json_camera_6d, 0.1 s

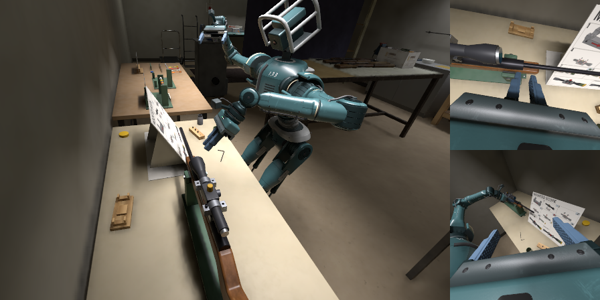R -70 -557 1121, -19 80 -57, -98 -10 18, 110. L -59 -17 745, -66 70 28, -23 -54 81, 18. Base. Camera 629, 7 -83 -55
{"right": {"position": [-0.070, -0.557, 1.121], "rotation": [-0.089, -0.594, -0.800, -0.978, -0.099, 0.183], "gripper": 0.110}, "left": {"position": [-0.059, -0.017, 0.745], "rotation": [-0.718, -0.468, -0.516, -0.234, -0.536, 0.811], "gripper": 0.018}, "base": [0.000, 0.000, 0.000]}

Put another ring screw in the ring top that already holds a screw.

{"right": {"position": [-0.069, -0.557, 1.121], "rotation": [-0.089, -0.594, -0.799, -0.978, -0.099, 0.183], "gripper": 0.110}, "left": {"position": [-0.065, -0.030, 0.798], "rotation": [-0.744, -0.487, -0.458, -0.147, -0.549, 0.823], "gripper": 0.018}, "base": [0.000, 0.000, 0.000]}
